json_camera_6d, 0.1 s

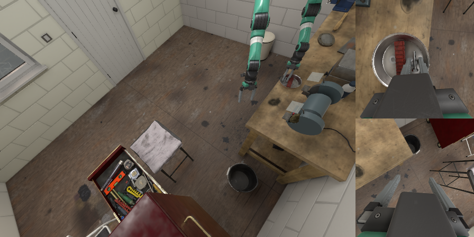R 480 -133 1047, 11 74 66, -98 20 -6, 80. L 876 -317 1206, -3 76 65, -84 -37 40, 20. Base. Camera 1106, -21 -47 -86
{"right": {"position": [0.480, -0.133, 1.047], "rotation": [0.173, 0.640, -0.749, -0.978, 0.199, -0.056], "gripper": 0.080}, "left": {"position": [0.876, -0.317, 1.206], "rotation": [-0.546, 0.528, -0.650, -0.837, -0.371, 0.402], "gripper": 0.020}, "base": [0.000, 0.000, 0.000]}

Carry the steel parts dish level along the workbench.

{"right": {"position": [0.481, -0.133, 1.047], "rotation": [0.173, 0.640, -0.749, -0.978, 0.199, -0.056], "gripper": 0.080}, "left": {"position": [0.875, -0.324, 1.195], "rotation": [-0.548, 0.527, -0.650, -0.836, -0.372, 0.403], "gripper": 0.020}, "base": [0.000, 0.000, 0.000]}
